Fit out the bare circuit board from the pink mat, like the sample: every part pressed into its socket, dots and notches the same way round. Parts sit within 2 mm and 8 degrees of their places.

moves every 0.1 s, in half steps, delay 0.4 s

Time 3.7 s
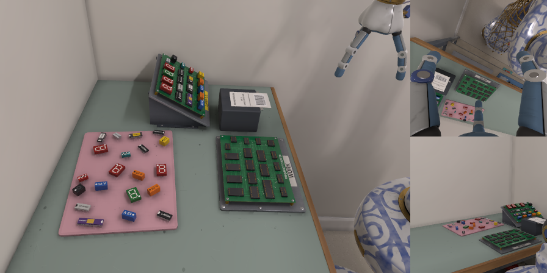C538 R598583434500600500501500400142t500418647i571541647m429541647e654514373

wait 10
R496498501
R485490507504502499500
R463478516509506495500
R436470523513508494500e432492503
R408468528515508493500e408494509
R383472527515508493500
R363484525511508496500
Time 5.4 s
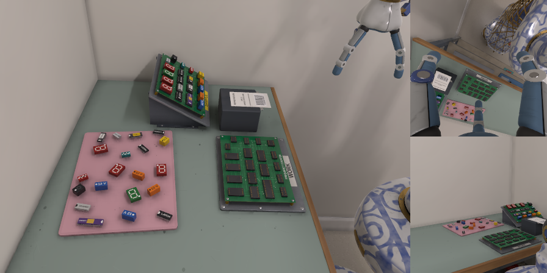C538 R596582435501600502500502400142t500418647i571541647m429541647e652514373

R349502520508508499500e379522543
R343522515503508501500e384534557
R351540513496508506500e393544566
R364552508490508509500e405550564
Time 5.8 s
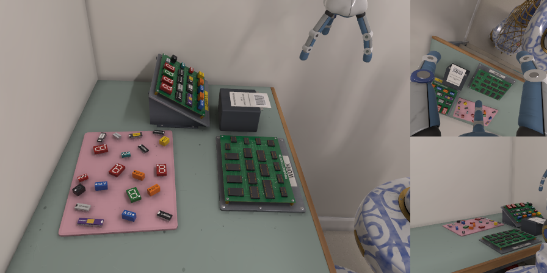C538 R575575441507599512494512401142t500418647i571541647m429541647e634513376

R384554506489508510500e425552562
R409548504487508511500e444548556
R436536504489508510500e464538543
R461522502492506507500
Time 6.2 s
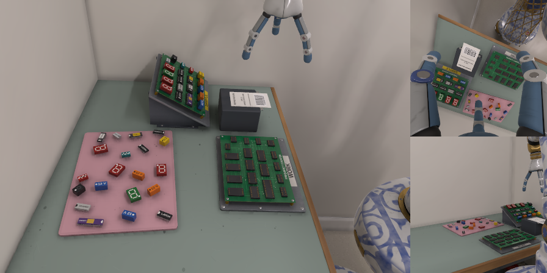C538 R543582443507599510489511401142t500418647i571541647m429541647e608520387

R482510502
R496504499499500503500
R502500499
hold
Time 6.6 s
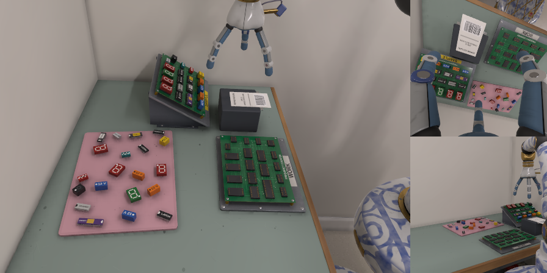C538 R526591444502600501482502402142t500418647i571541647m429541647e595531399

hold
B502496500
B507485500
B513471500
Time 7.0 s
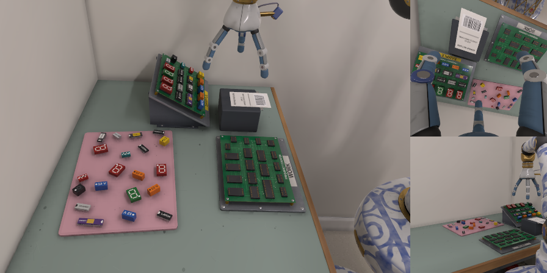C538 R524592444500600500482500402142t500418647i571541647m429541647e593532400

B518458500
B522451500
B523449500
B521452500
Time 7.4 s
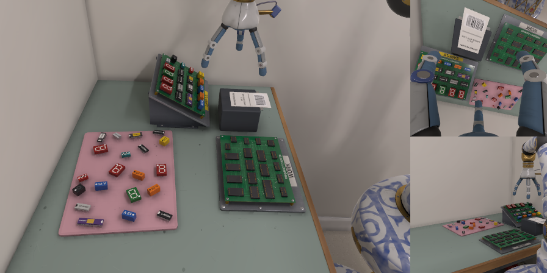C538 R523591447500600500482500402142t500418647i571541647m429541647e592532403

B517460500
R501498497 B513472500
B506487499
hold
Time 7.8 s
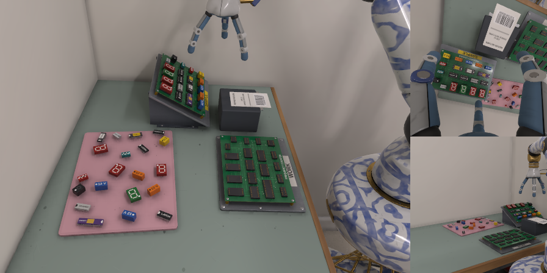C538 R513592469500600500482500402142t500418647i571541647m429541647e583532422

hold
hold
hold
hold
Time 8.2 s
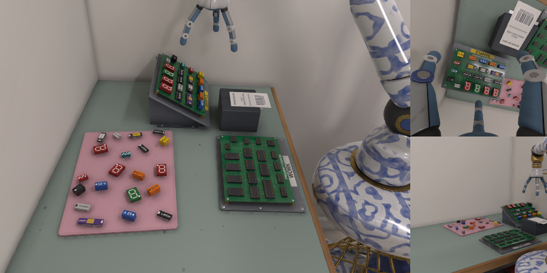C538 R508592479500600500482500402142t500418647i571541647m429541647e577532435

R501478497500510500500t500502500i499499500m501499500
R501452491500524500500t500507500i494497500m506497500
R503430478500536500500t500512500i490494500m510494500
R504418461500544500500t500511500i490495500m510495500
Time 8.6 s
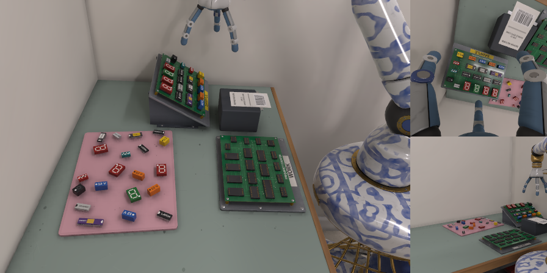C538 R508592478500600500482500402142t500418647i571541647m429541647e578532435

R505416437500552500500t500508500i491495500m509495500
R508420420500556500500t500506500i491495500m509495500
R510434406500556500500t500505500i491495500m509494500
R511444398500556500500t500505500i491495500m509495500
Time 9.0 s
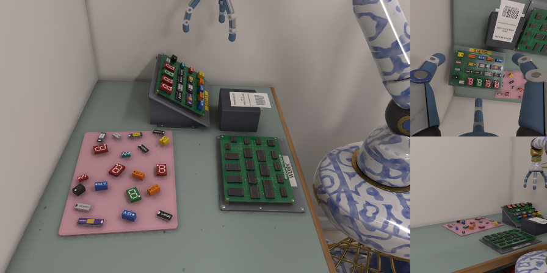C538 R509581475500600500463500407128t500428647i562536647m438536647e578532433

R511454391497556499500t500507500i491494500m509495500
R510460389497558499500t500508500i491494500m509495500
R510468388500558500500t500508499i490494499m510494499
R511472385500556500500t500508499i490494494m510494495
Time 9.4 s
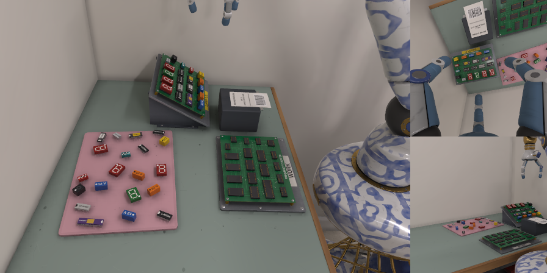C538 R510565457500600501429500430106t500437647i551530647m449530647e581527425

R512476382498558501500t500508500i489494490m510494491
R511482383498558501500t500508500i489494487m510494487
R511486385498556501500t500511495i490494492m510494491
R509488386498556501500t500512491i491495496m510494495
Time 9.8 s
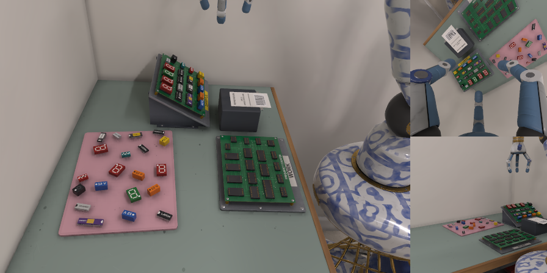C538 R513557433500600501406500466081t500446646i540523646m460523646e587521414

R509490396498552501500t500512488i491495499m509495499
R508494409498546501500t500511491i490494499m510495499
R508496432497534499500t500509495i495497499m505497499
R504498453497524499500t500506498i495497499m505497499
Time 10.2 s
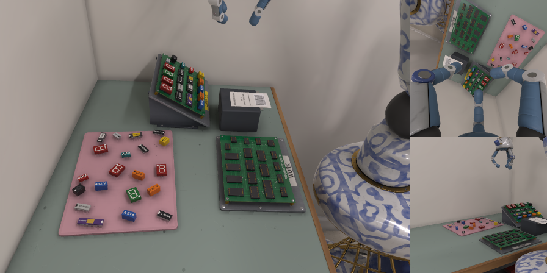C538 R515553408500600501400499507052t500459643i526515634m474515634e592518406

R501500477500512500500t500505500m504498500
Rt500504500i497498500m503498500
Rt500506500
Rt500506500
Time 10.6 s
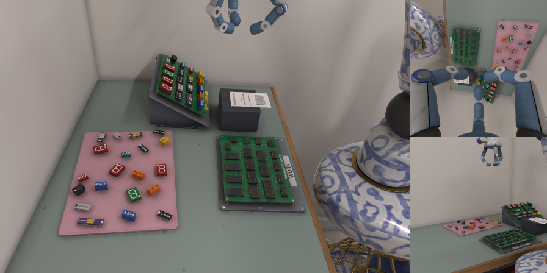C538 R517552390500600500407500537028t500473633i517510633m483510633e593518400

Rt500505500
Rt500500499i499500500m501500500
Rt500503498i495497497m506497497 B505500500
Rt500502500i500501500m500500501 B513500500
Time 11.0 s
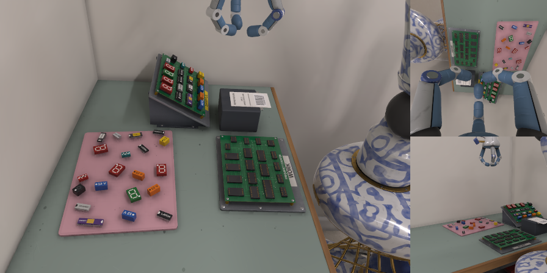C538 R517552388500600501408500540019t500479633i514508632m486508632e593518399

Rt500504499i496498498m504498498 B517500500
Rt500501501i502501501m497501501 B512500500
R502498499i502501501
hold
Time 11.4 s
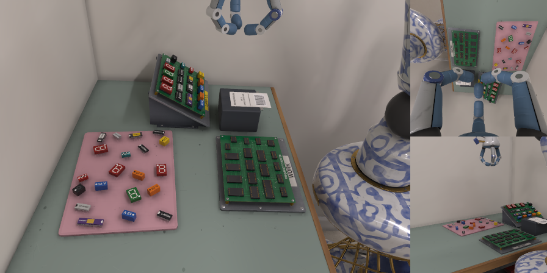C538 R516551388500600500408500540013t500483631i511506631m489507631e592518399

hold
hold
hold
R499500498500502500500t500499500i501501500m499501500
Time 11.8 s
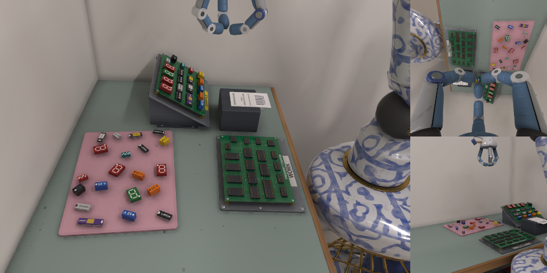C538 R512551388500600500408500540014t500484632i512507632m487507632e587518399

R486504483500514500500t500496500i504502500m497502500
R470512466500528500500
R454534450500544500500
R447554441500558500500
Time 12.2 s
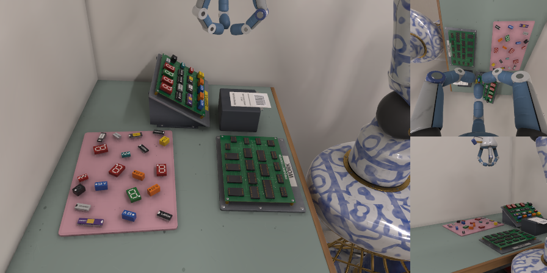C538 R512552388500600500408500540015t500484632i513508632m486507632e587518399

R449576441500568500500
R452592444499572503500
R459604452499574503500
R466610459499576503500
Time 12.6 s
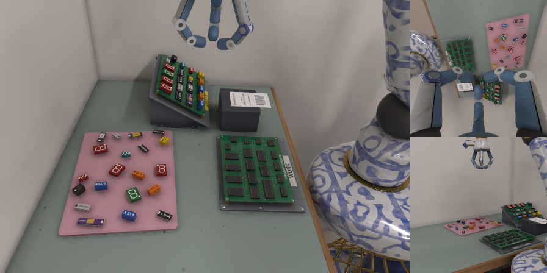C538 R505557380501600501421500561022t500481632i517509632m484509632e581521396

R471616467501576502500
R477618474501574502500
R481620479499574503500
R484620482499574503500
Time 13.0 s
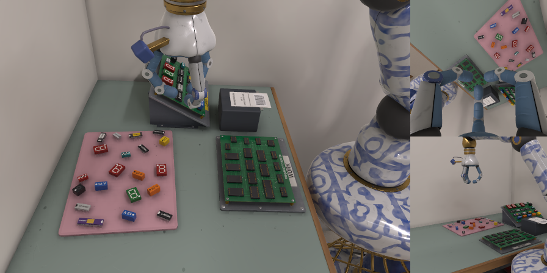C538 R495577368501600500464500593023t500481632i517510632m484509632e573526390

R489622487499574503500
R491622490501574502500
R494610496501568502500
R497594497501558502500
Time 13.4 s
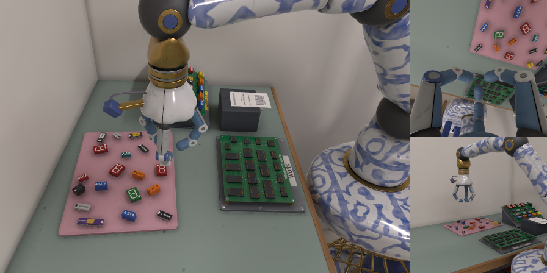C538 R490602363501600500518500598023t500481632i517510632m484509632e569531385

R500570500499544503500
R500548500501530502500
R502526499500516500500
hold
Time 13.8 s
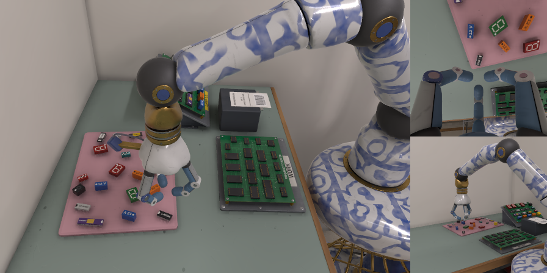C538 R488627361501600500565499576023t500481632i517510632m484509632e564537378

hold
hold
R503514501499502503500
R504526501
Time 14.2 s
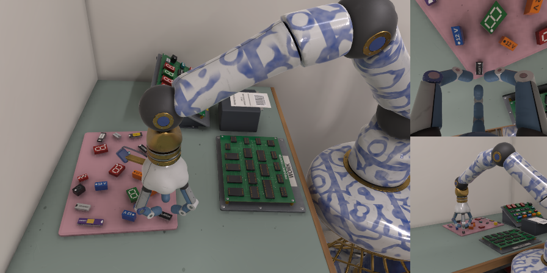C538 R488636360501600500578499562023t500481632i517510632m483509632e562540375

R504528501
R502526499
R500522500
R500516500
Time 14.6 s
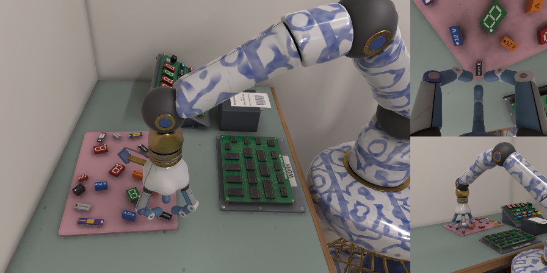C538 R489638361500600500579501562023t500481632i517510632m484509632e562540375

hold
hold
hold
hold
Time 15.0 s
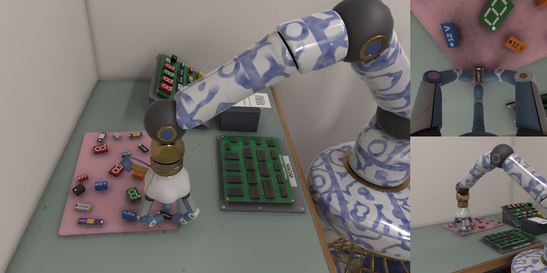C538 R489644361499600500579501562023t500481632i517510632m484509632e561542375

Rt500502502i498499501
hold
Rt500503500i497498498
Rt500504498i497498498
Rt500504498i497498498
Rt500504498
hold
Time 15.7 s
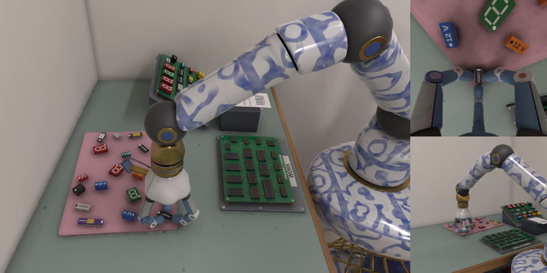C538 R489644361499600500579501562021t500482634i516509633m484509632e560542375

Ri498497498
hold
hold
R500496500
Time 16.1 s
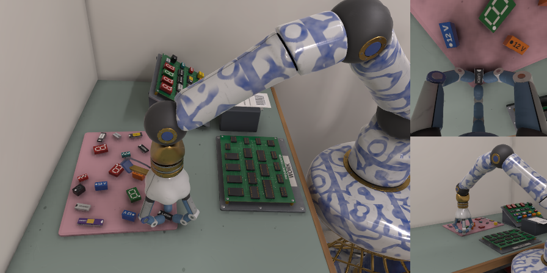C538 R489644361499600500579501562019t500484633i514509632m484509632e560542375

R500488500
R500468500
R501454502
R501466502
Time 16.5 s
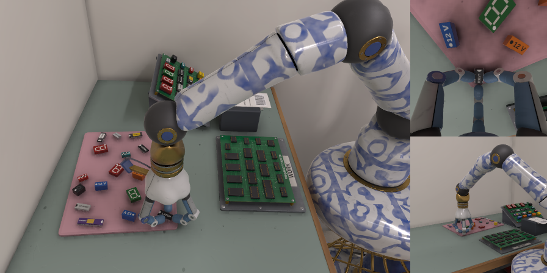C538 R489644361499600500579501562019t500484633i514510632m484509632e560542375

hold
R500500500500500500500
hold
R503496501500498500500
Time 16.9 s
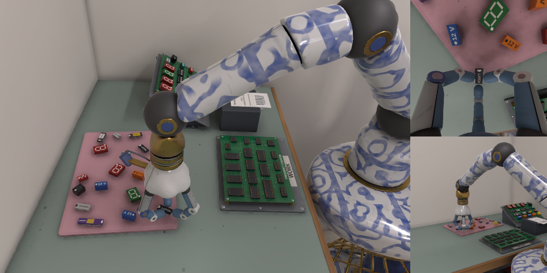C538 R489638361499600499579501562019t500484633i514510632m483509632e562540375

R509482508500484500500
R518468517500468500500
R536460539500450500500
R555464558501434497500
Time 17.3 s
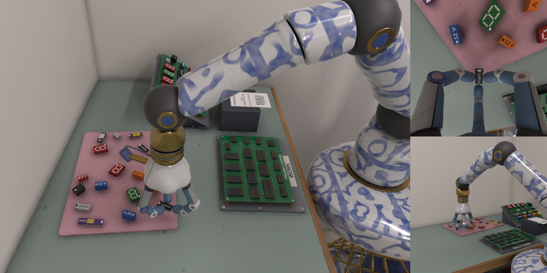C538 R489637361499600499579501562019t500484633i514510632m484509632e563539376

R567472571501424497500
R574480579501418497500
R578488584502416499500
R580494584502416499500
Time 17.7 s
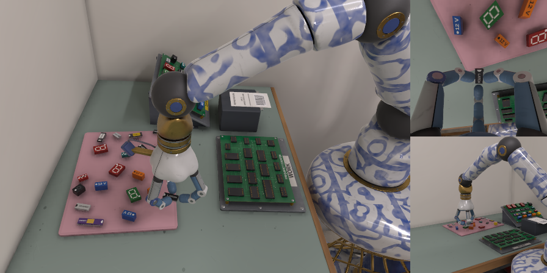C538 R493631365499600499563501578019t500484633i514510632m484509632e567534380

R580500584504416499500
R578504584504416499500
R577512582503416497500
R576520580503416497500
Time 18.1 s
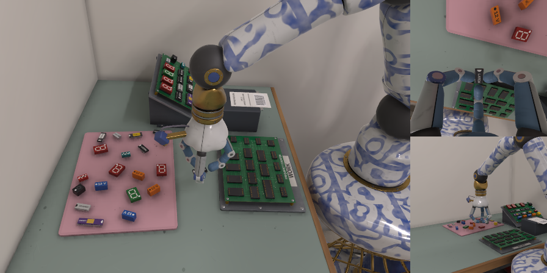C538 R508626381499600500510500600019t500484633i514510632m484509632e579523392

R567528571502424499500
R555532558502436499500
R536534539502452499500
R519532521502466499500
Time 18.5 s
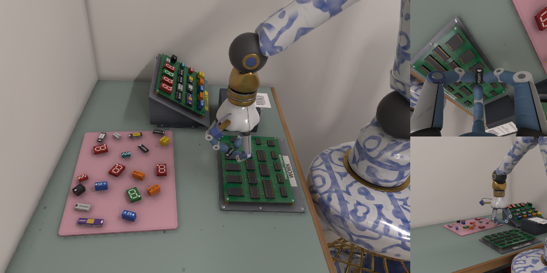C538 R525627399498600501449498586019t500484633i514510632m484509632e593516401

R507520508502480499500
hold
hold
hold
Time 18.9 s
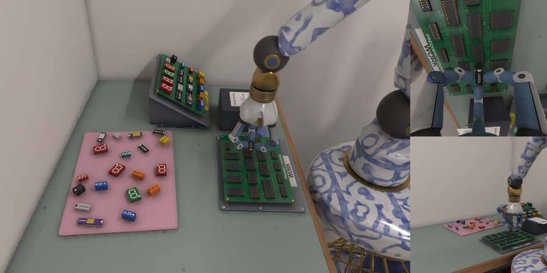C538 R537634412497600501415497553019t500484633i514510632m484509632e598515404

R492502507499502498500
R485504511501504496500
R488502508
R495500504
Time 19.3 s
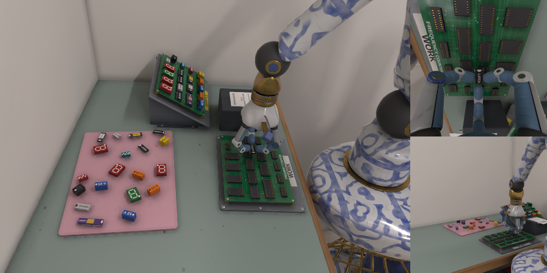C538 R538636413497600502411497545019t500484633i514510632m484509632e597515405

R501506502
R500512500
R500512500
R500508500
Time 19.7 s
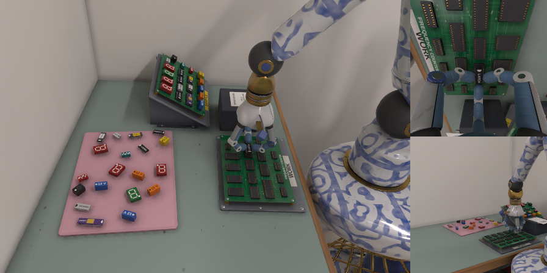C538 R535637414500600502412499547019t500484633i514510632m484509632e594516405

R500506500
R500506500
hold
hold
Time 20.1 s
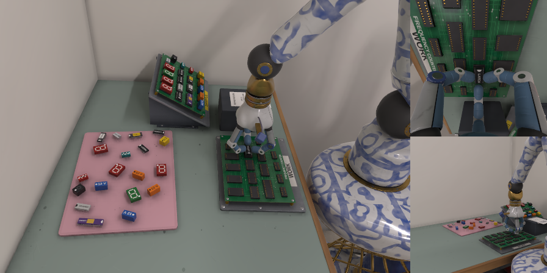C538 R535639415500600502412499547019t500484633i514510632m484509632e592517405

Rt500502499i498497499
R500500500t500501500i499499500
Rt500499500i501500500
R497500499t500498500i501501500m499501500
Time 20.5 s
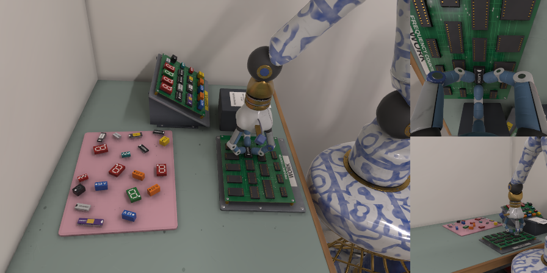C538 R535640415499600502412498547019t500484633i514510632m484509632e591517405

R497496499t500497500i502501500m498501500
R500492500t500497500i502501500m497501500
R501488502t500497500m499500500
R500488500
R500492500t500499499i501500500m501500500
hold
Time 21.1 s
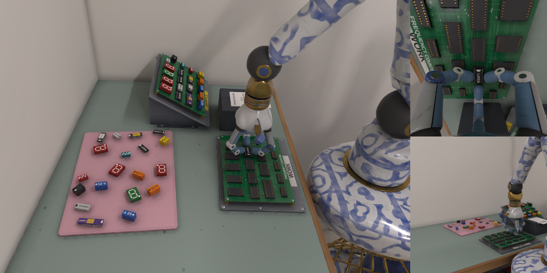C538 R535639414499600502412498547023t500482633i516511632m482510632e591517405

hold
hold
R500500494497500499500t500505500i497497500m504498500
R499500490496500499500
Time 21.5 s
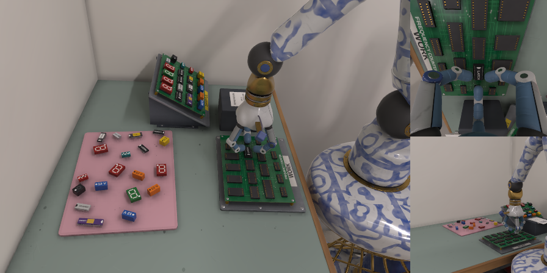C538 R535637415499600502412498547025t500479633i517511632m482510632e593516405

R500500494496500499500t500505500i496497500m504498500
Rt500504500i496498500m504498500
Rt500504500i496498500m504498500
Rt500504500i496498500m504498500
Rt500502500i498499500m502499500
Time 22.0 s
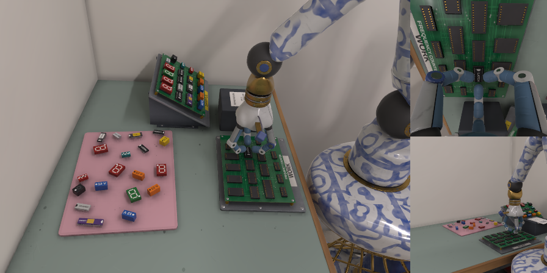C538 R535638413500600500412500547018t500484632i515509632m485509632e593516405

R500502500t500501499i497498498m503498498
R500506500t500502500i498499500m502499500
R500510500t500501499i498499499m502499499
R500516500t500504498i495497497m505497497
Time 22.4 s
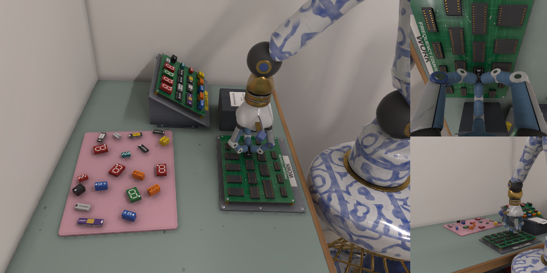C538 R535638413500600500412500547008t500489632i510506632m489506632e592516405

R500520500t500501500i500499500m500499500
R500524500t500502500i498498499m502498499
R500530500t500504499i495497497m506497497
R500530500t500505499i493496497m507496497
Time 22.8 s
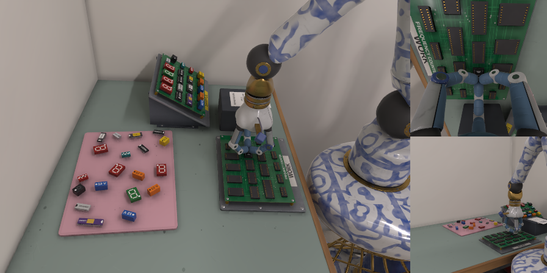C538 R535639413500600500412500547003t500490632i508505631m492505631e591517405

Rt500504500
hold
hold
R500508500t500502501i495498499m505497499
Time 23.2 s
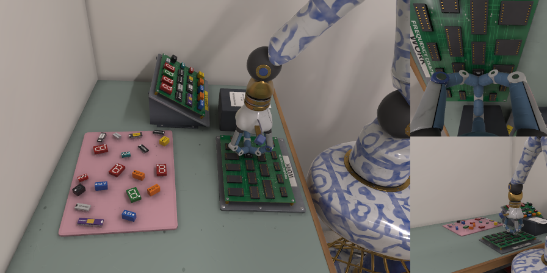C538 R535640413499600500412500547000t500492628i507503628m493504628e590517405

R500490500t500498502i499501501m501500501
R500480500t500494503i504504503m496503503
R502472499t500493503i506505503m494504503
R500466500
R500466500
R500478500
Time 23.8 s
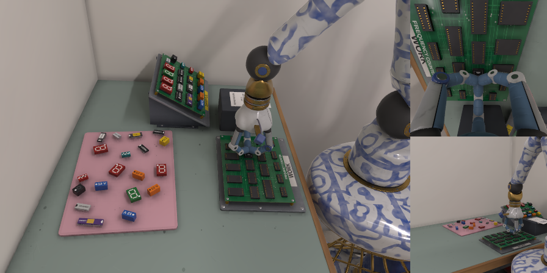C538 R535640413500600500412500547000t500492630i507503630m493504630e591517405

hold
Rt500499499
hold
R498498501500498500500t500498500i502501500m498501500
